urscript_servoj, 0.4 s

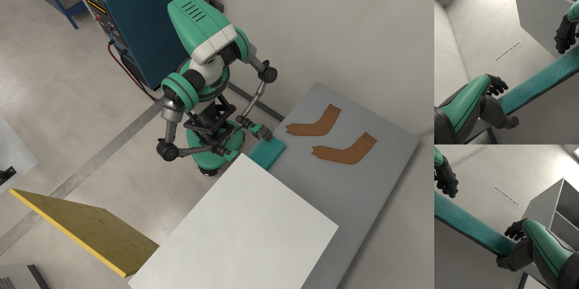R joints 28 51 -84 101 -87 -77 130, 456 -163 798, 93 8 -37, 37 3 93, 54, tips 16 17 124, 21 85 126, 4 87 125, -12 87 122, -27 86 110. L joints 50 28 -111 94 -69 -94 121, 456 29 797, 93 -8 -36, -36 4 -93, 68, tips 15 -6 125, 21 -90 126, 4 -89 125, -13 -89 122, -28 -91 109. Torso joints 248. Base. Camera 636 -535 1993, -30 27 -91, 75 66 -5
servoj([0.4896, 0.8881, -1.4611, 1.7694, -1.5234, -1.3373, 2.2768]) # right
rq_move(112) # right
set_thumb([0.016, 0.017, 0.124]) # right
set_index([0.021, 0.085, 0.126]) # right
set_middle([0.004, 0.087, 0.125]) # right
set_ring([-0.012, 0.087, 0.122]) # right
set_little([-0.027, 0.086, 0.110]) # right
servoj([0.8710, 0.4874, -1.9340, 1.6380, -1.2053, -1.6324, 2.1099]) # left
rq_move(73) # left
set_thumb([0.015, -0.006, 0.125]) # left
set_index([0.021, -0.090, 0.126]) # left
set_middle([0.004, -0.089, 0.125]) # left
set_ring([-0.013, -0.089, 0.122]) # left
set_little([-0.028, -0.091, 0.109]) # left
set_torso([0.248])
set_base([0.000, 0.000, 0.0000])

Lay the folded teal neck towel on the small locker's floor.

servoj([0.4930, 0.9058, -1.4538, 1.8051, -1.4952, -1.3157, 2.2546]) # right
rq_move(117) # right
set_thumb([0.015, 0.019, 0.124]) # right
set_index([0.021, 0.081, 0.125]) # right
set_middle([0.004, 0.084, 0.125]) # right
set_ring([-0.012, 0.080, 0.122]) # right
set_little([-0.028, 0.083, 0.110]) # right
servoj([0.8982, 0.4991, -1.9453, 1.6761, -1.1692, -1.6278, 2.0932]) # left
rq_move(101) # left
set_thumb([0.015, -0.010, 0.125]) # left
set_index([0.021, -0.084, 0.126]) # left
set_middle([0.004, -0.081, 0.125]) # left
set_ring([-0.012, -0.082, 0.122]) # left
set_little([-0.028, -0.083, 0.109]) # left
set_base([0.000, 0.000, 0.0001])
